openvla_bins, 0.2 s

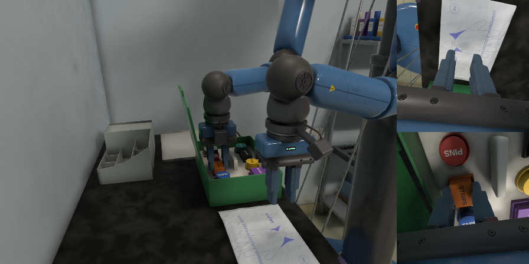R 55 92 790, 4 94 35, 99 -9 12, 29. L 159 120 540, 5 93 35, -99 9 -12, 26. Base. Camera 432, -5 -93 -35

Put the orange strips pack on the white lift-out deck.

128 128 128 127 129 128 120 128 128 128 128 128 128 70 128 128 128
